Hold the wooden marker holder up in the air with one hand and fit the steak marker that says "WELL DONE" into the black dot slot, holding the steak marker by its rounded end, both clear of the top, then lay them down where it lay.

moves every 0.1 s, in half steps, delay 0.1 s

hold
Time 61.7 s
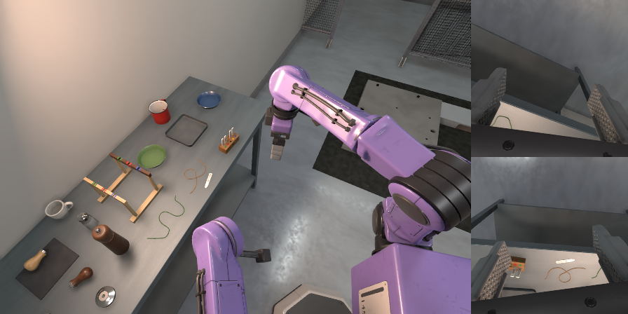C555 R527643365500600500476500403094e568578292 L488665284500600500476500403094e504607202

Re509496505
Re524488515
Re534484522
hold
hold
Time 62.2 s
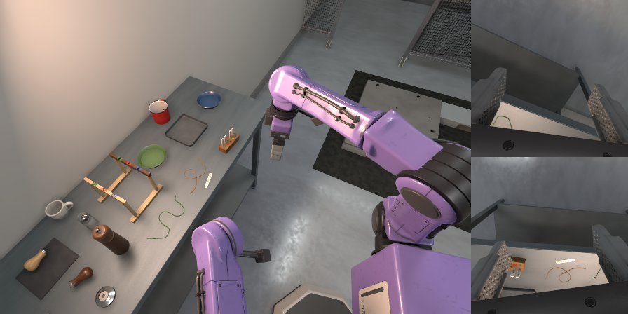C555 R527643365500600500476500403094e570576294 L487665284500600500476500403094e504607202

hold
hold
B501500498
B507500490
B517500477
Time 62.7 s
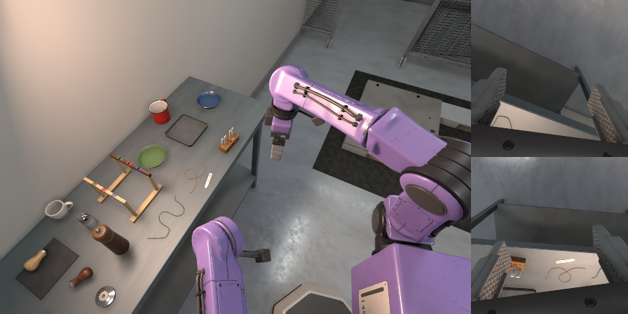C555 R527643365500600500476500403094e572576295 L487665284500600500476500403094e504607202

R500502503 B528499461
R495504506 L495504506 B537498448
B544497437
R500502506 B550497431
B555496425
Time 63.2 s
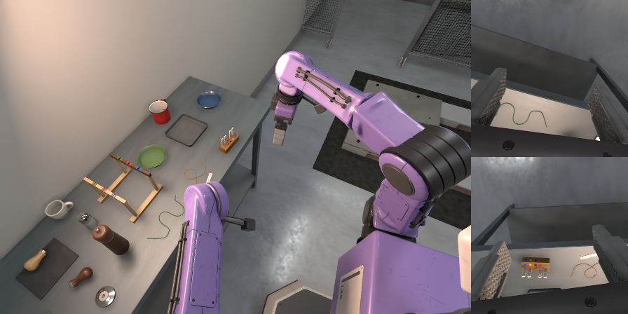C555 R533643380500600500460500408094e566576302 L480665307500600500460500408094e486607220

B558496421
L500500503 B558496419
B556496423
B552496427
B546497436
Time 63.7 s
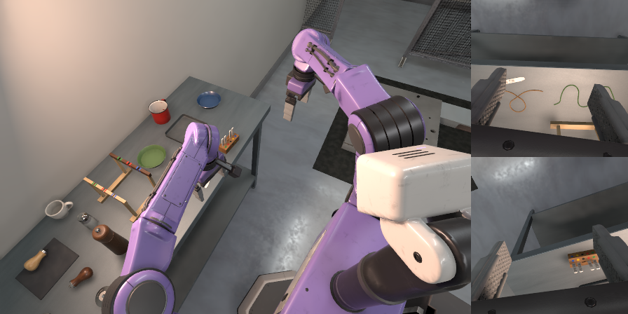C555 R547643403500600500437500423094e558576319 L477665347500600500437500423094e459607261

L503498497 B539498447
R501498496 B530498459
B521499471
R498498496 L500498494 B510499487
hold
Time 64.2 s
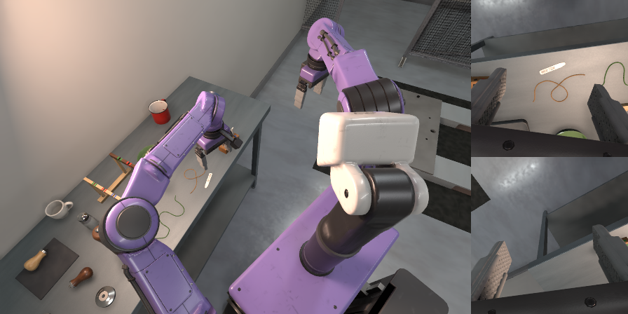C555 R558644414500600500425500434094e556576330 L479665370500600500425500434094e447607291

hold
R500496494
hold
L497502503
hold
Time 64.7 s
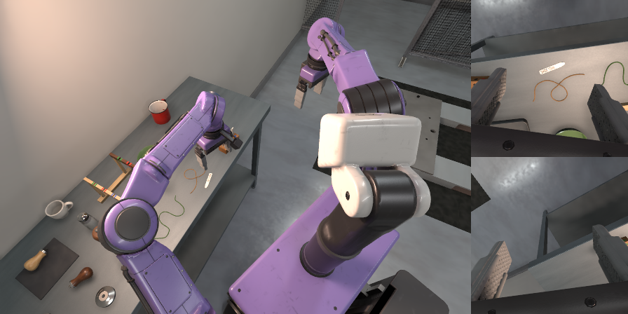C555 R558643413500600500425500433094e555576330 L479665369500600500425500433094e447606292

hold
hold
R494504500497504500470 L500502500500494500460 B500500500
R487510502496508499500 L497506503500488500460
R474520506490514499500 L495514506500474500467
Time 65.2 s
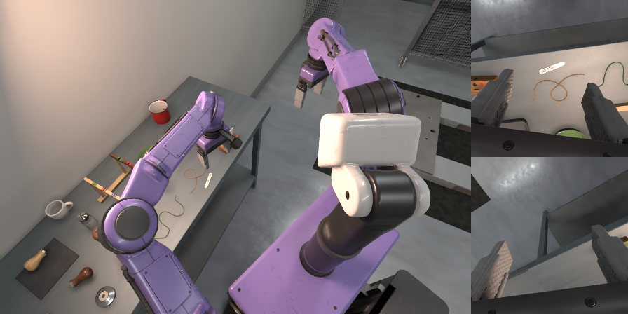C555 R558643413500600500425500434092e555576330 L479665369500600500426500433079e447607292

R461528509487522500500 L491520508500464500500
R446538511480530499500 L489526509500448500500
R434546512477536499500 L488532511500438500500
R426554515472542499500 L488536514500428500500
R420556516472544499500 L485540514500424500500
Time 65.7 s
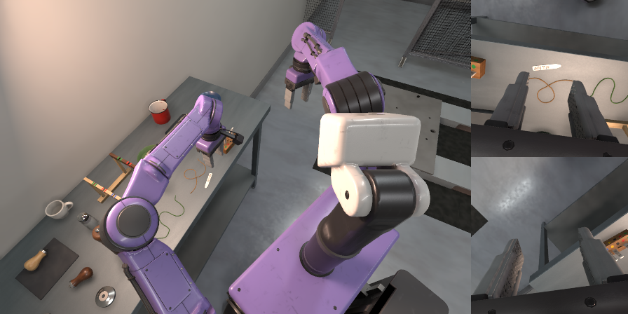C555 R548650415500599487414494450064e551578339 L477670371500600500452500412046e446609293

R419558517470546501500 L485540514500422500500
R418556516472546499500 L485540514502422501500
R418556516472546499500 L485538514500422500500
R418556516472546499500e484550576 L485538514502424501500
R418556516470546501500e489554575 L485538514500422500500
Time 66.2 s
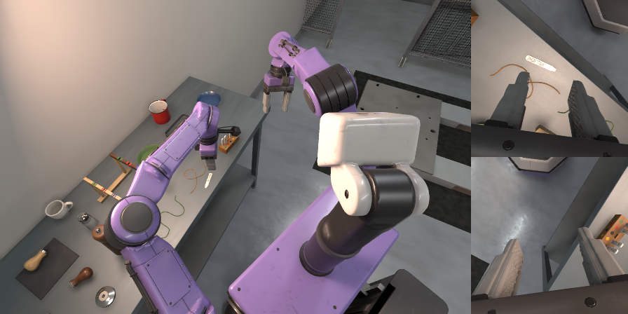C555 R530662418494594467402488483064e547586355 L474678374500600500507500400046e445613295

R416556518470546501500 L485540514500422500500
R415554519472546499500 L485540514500422500500
R415554519472546499500 L485540514502422501500
R415554519472546499500 L485538514502422501500
R415554519470546501500 L485538514502422501500
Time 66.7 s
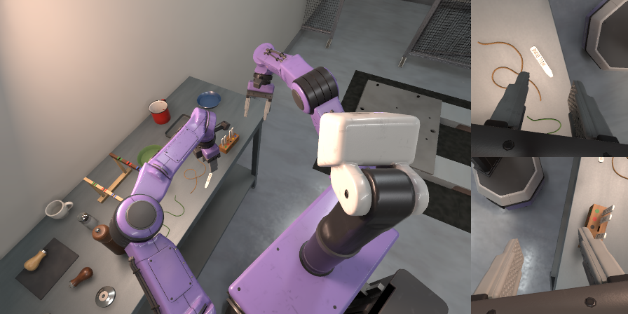C555 R514673422483587453402489515064e545598371 L472686376500600500555500416046e445618298

R416554520473544501500 L485538514501424498500
R419550520473544501500 L487538512500428500500
R429544518477538502500 L488534511500436500500
R439536516480534501500 L491528508500446500500
R455526512486524501500 L492518506502460501500
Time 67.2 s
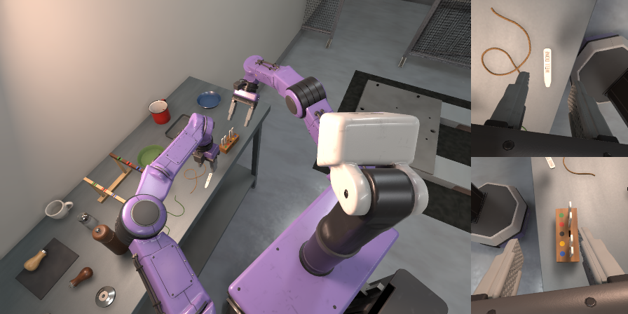C555 R496685426466575444413497549064e544614382 L468694380500600500592500460046e445623300

R469518508492516501500 L495512503502474501500
R483510504496510502500 L496506502500486500500
hold
R497500500500502500500 L500500500
hold
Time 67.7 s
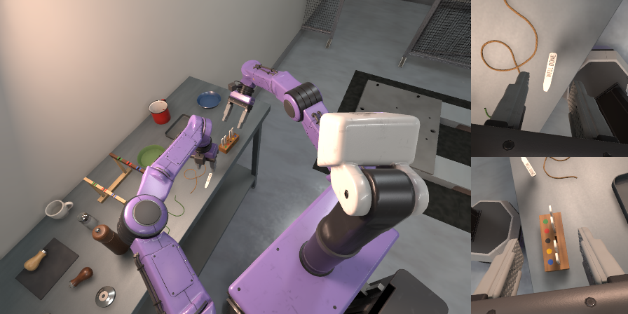C555 R491688427460572443418500557064e544621385 L467696380500600500597500475046e445625301

hold
hold
R498512496500500500496 L502512504502500501475
R497528492 L504526511
R495554488500502500500e481518497 L509550521
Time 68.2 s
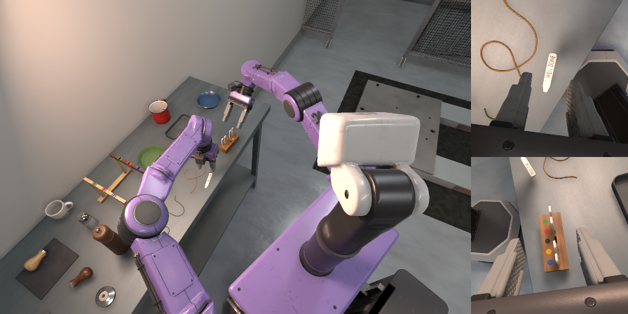C555 R491688427461572443418500557060e544621385 L468697381500600500597500475025e445625301

R495572488e479526497 L511568528500502500500
R495580490 L512576526
R495578493500502500500 L510570522
R500564497 L507554514
R501550498 L503538505
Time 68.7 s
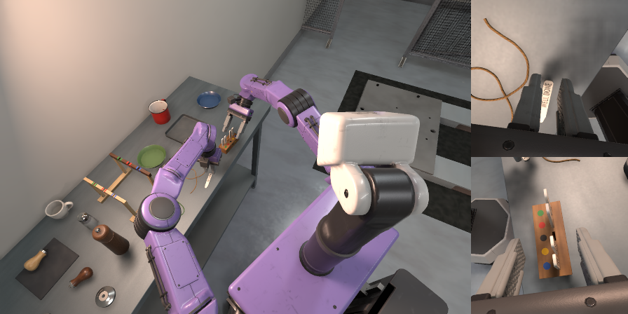C555 R490703425460572443418500558060e541627385 L469711386500600500597500475021e450634306

R501534498 L500522500
R501522498 L498512499
R498510499
hold
hold
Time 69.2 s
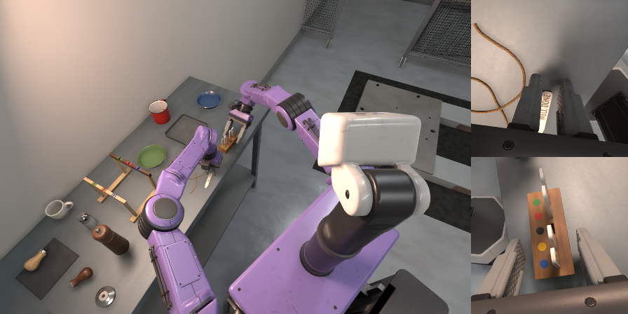C555 R490709424460572444419500558060e540631386 L470715386500600500597500475021e451637307

hold
R500500500500500500460 L500504500500500500479
R500500500500500500460
R500500500500500500460
R499502502500500500490
R499502502500500500490
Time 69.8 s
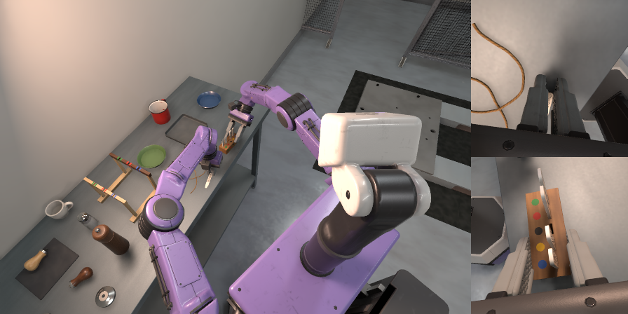C555 R490709424460572444419500558039e540631386 L470715386500600500597500475011e451637307

R499502502500500500490
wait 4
R500498500 L497496500
R500492500 L497486500
R500482500 L499466502503500500500
R498470499 L502446501507500498500
R498460496500504500500 L505428504517498499500e476450476
R497452492500510500500 L506414508530496496500e460440463
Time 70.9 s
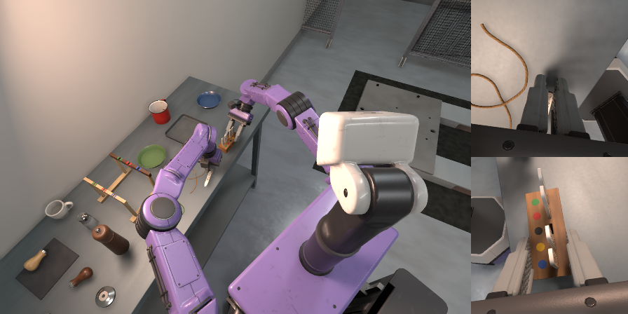C555 R490707425460572444419500558039e540629386 L470710386500600502597500475011e450635306

R494448489500518500500 L511406515544494495500e445440447
R492446485500524500500 L516402519558492491500
R490446481500530500500e493422459 L519400521566490491500
R490444478500534500500e492420451 L517396523573490489500
R490444478500538500500 L519394524573490489500
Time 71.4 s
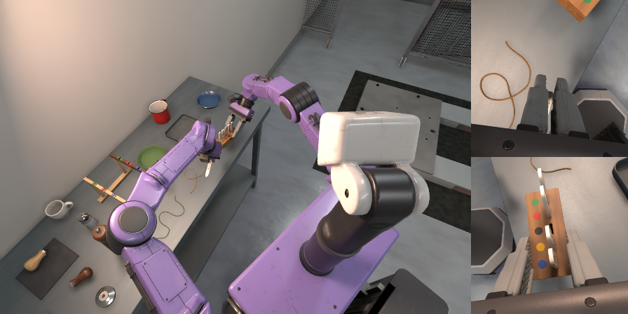C555 R488697422453572449427500568039e540617381 L472692389502594533598505480011e439623295

R490444478500538500500 L520392523576490489500
R490444478498538499500 L521392521576490489500
R489444480498538499500 L520390520576490489500
R490444478500540500500 L518390518576492489500e466524466
R490446478500540500500 L517388517574490490500e469542478
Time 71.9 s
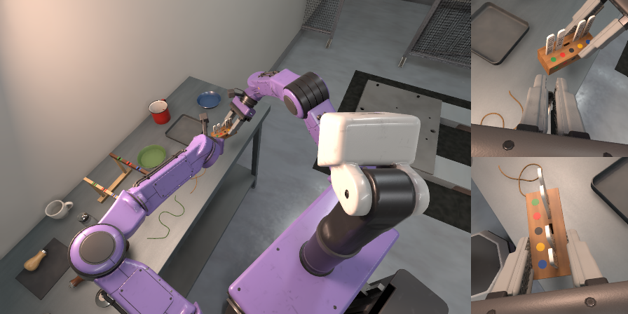C555 R486685418441572464449500586039e540601370 L475669394503564577599506491011e430619282

R490446478500540500500 L515390516574490490500
R491446479500538500500e496452422 L513394519572490490500
R491446479500538500500e497456421 L510410525564490490500
R493448481500536500500e506458426 L508430533553492493500
R493452483500534500500e519460438 L505458544538494496500
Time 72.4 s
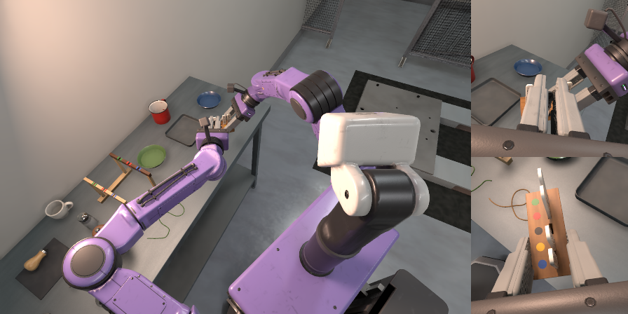C555 R484675414434572481473500596039e540589354 L479648397501522598600503499011e425628280

R495460485500528500500e529464451 L501482554524496497500
R496470489500522500500e527472465 L500500558
R497480492498514499500e521482479 L498510554
R498488496e515490489 L498512543
Re507496495 L497510531500498500500
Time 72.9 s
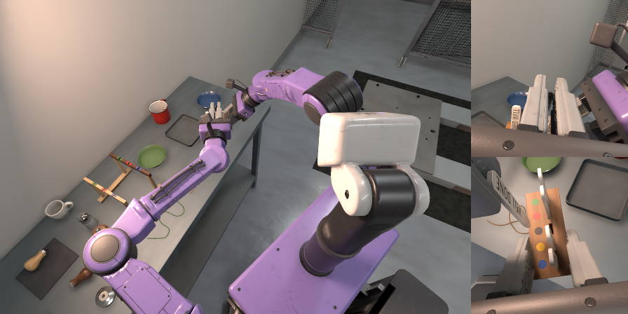C555 R483666410431573497495500600039e545583344 L480641408498500600600500502011e428636288

L497506521
R500498500502500501500 L500502513
L499502507
hold
hold
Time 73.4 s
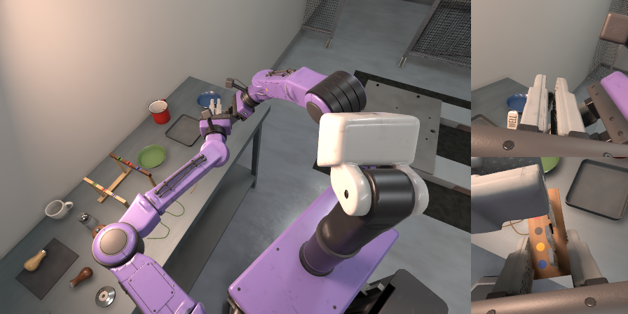C555 R483666410431573498497500600039e545582344 L479643413497500600600500503011e431638291

L500500500
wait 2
L501500498
hold
L501502496
L501504493
L502508491
L501510493
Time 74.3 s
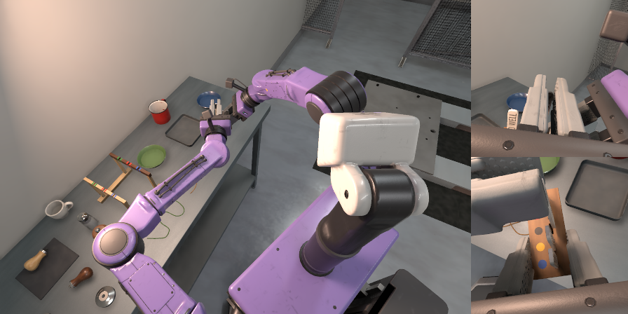C555 R483666410431573498497500600039e545582344 L479643412497500600600500503011e430638291

L501510496
L501510498
L500510500
L500512500
L500512500
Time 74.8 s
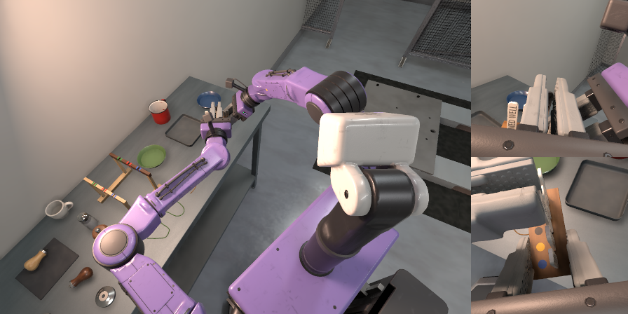C555 R483666410431573498497500600039e545582344 L480646412497500600600500503011e430639290

L500512500
L500510500
L500510500
hold
hold
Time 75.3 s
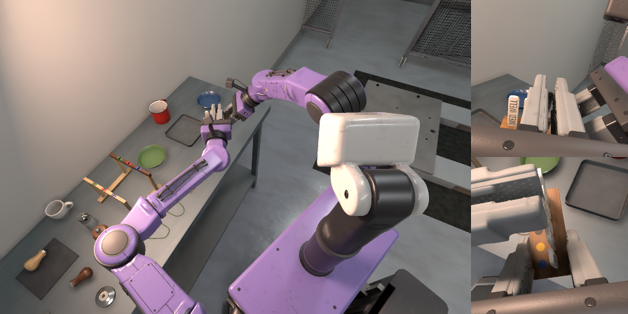C555 R483666410431573498497500600039e545582344 L480648412497500600600500503011e430641290

hold
hold
L500500500500500500517
hold
hold
hold
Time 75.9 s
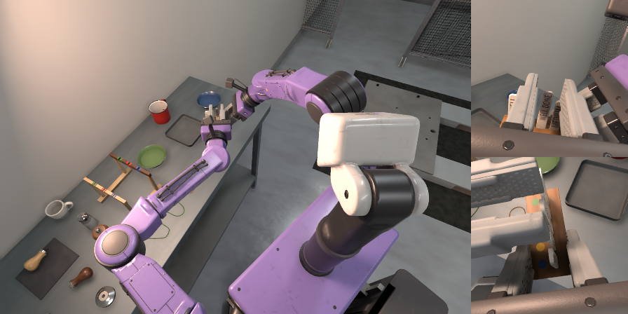C555 R483665410431573498497500600039e545582344 L479648412497500600600500503028e430641291

L501498498499502502500
R500498500500496500500 L501496498495508503500
R502498501500488500500 L501494498491520508500
R502500501500478500500 L503494500484532513500
R502500504500470500500 L504494501477544517500
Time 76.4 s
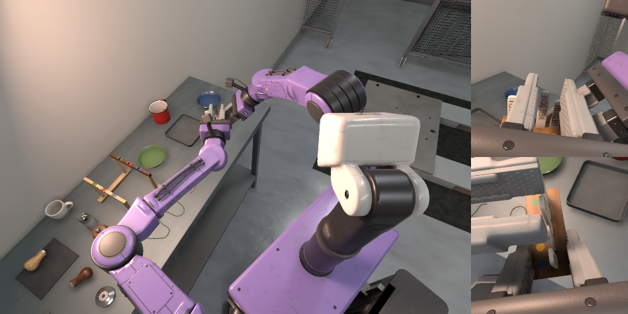C555 R483665410432573495493500600039e546582345 L480648412503503600600503497028e429639290

R502500504500466500500 L506496500472554521500
R502500504498462499500 L508498499470560519500
R502500504500462500500 L506496500469562518500
R500498506500460500500 L504492501469562515500e589362516
R500498506500460500500 L500490503466560515500e599400535
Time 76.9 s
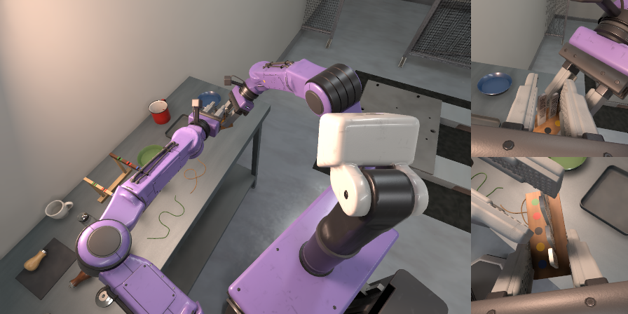C555 R483666411436573478468500595039e547585354 L482648412539525588590511457028e432620286

R502500504500462500500 L500494503464558514500
R500500506500464500500 L502498501465556512500
R499500504500470500500 L501502498470548511500
R499500504500478500500 L501502498478536507500
R500500500500486500500 L501502498486522504500
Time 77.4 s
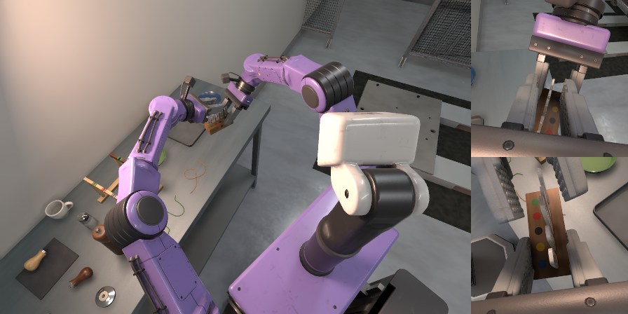C555 R483665412444573462444500583039e548590363 L482647413566547559565503424028e449610296

L503500497493512502500
hold
hold
hold
hold
L500500500500500500486
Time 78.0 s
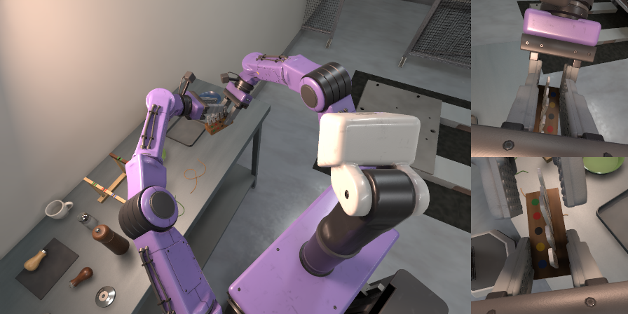C555 R483665412445573460440500580039e548592365 L482647413570550552559500420028e452615301

R500498500 L500502500501500498500
L500504497
hold
L498502499501500498500
L500500500
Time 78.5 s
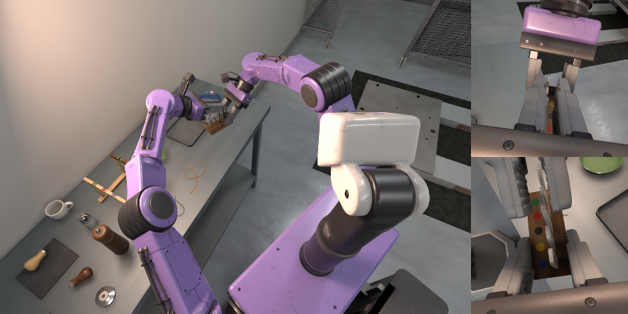C555 R483665412445573460441500580039e548592365 L482647413570549552559500420014e451615301

hold
hold
L500500500500500500486
hold
hold
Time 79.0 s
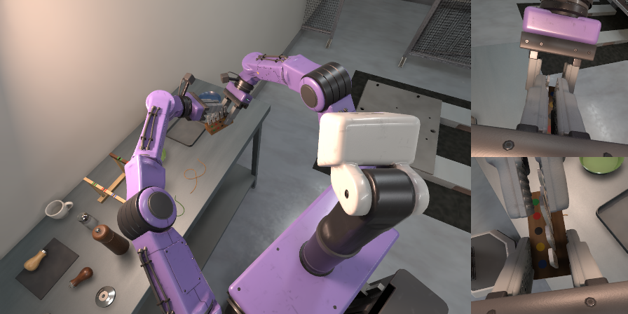C555 R483665412445573460441500580039e548592365 L482648413570549552559500420002e451615301

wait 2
L501502498
L501506498
L501510498
L498512499
L498514499
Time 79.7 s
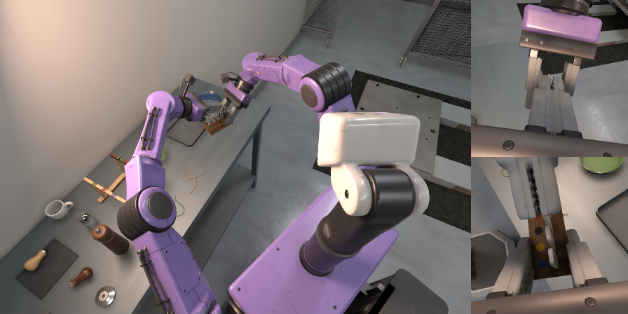C555 R483666412446574460441500580039e548592365 L482648413570549552559500420002e451615301

L498516499
L500514500
L500512500
hold
hold
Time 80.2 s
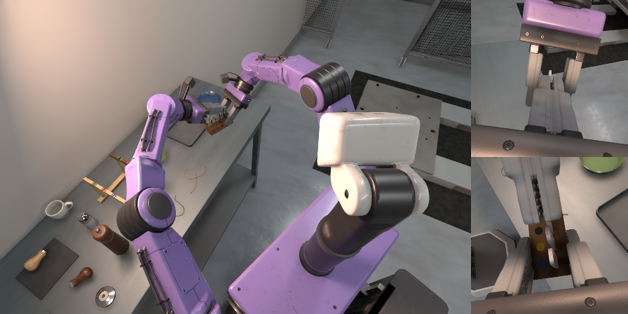C555 R483666412446574460441500580039e548592365 L482651413570548552559500420002e451616301

R500496500499500502500
hold
hold
L501504498499500502538
hold
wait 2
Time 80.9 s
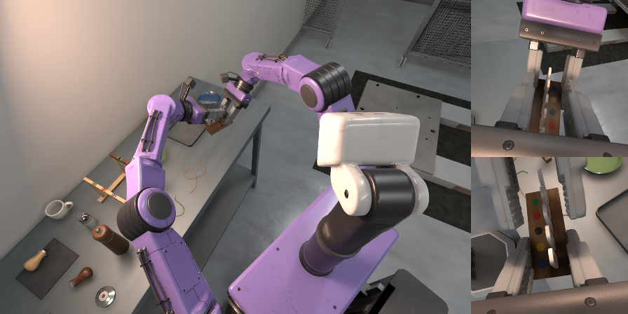C555 R483665412445573460441500580039e548592366 L482652413570549552559500420040e451616301

R501502498e493502496 L498496499
R503512503500496500500 L495486496
R505526507500492500500 L489470488
R510552516500486500500 L479452466
R515576526500482500500 L467440440
